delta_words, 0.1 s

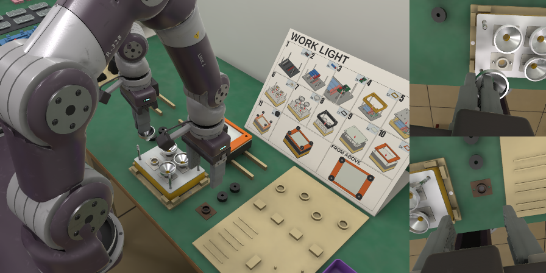R -2 610 560, -1 100 2, 66 2 -75, 60. L -152 604 706, 0 100 1, 55 1 -84, 8. Base. Camera 1543, 0 67 74, 100 0 0

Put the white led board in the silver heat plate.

R right 22 down 1 near 20 tipnear 1 tipright 1 L right 14 down 1 near 21 tipnear 1 close 1 B500500500
